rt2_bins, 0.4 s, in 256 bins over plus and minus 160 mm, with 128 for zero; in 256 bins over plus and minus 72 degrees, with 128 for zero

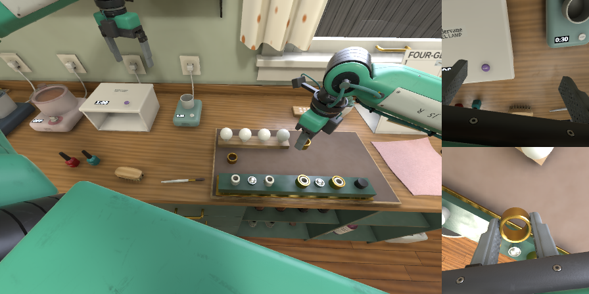R 493 -105 997, 1 -1 -100, 86 -52 1, 35. L 555 468 1119, 0 0 -100, 0 -100 0, 110. Base. Camera 126 25 1367, 58 20 -79, 32 -95 0

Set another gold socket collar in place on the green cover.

0 64 162 127 128 128 128 198 128 128 128 128 128 128 0 128 128 128
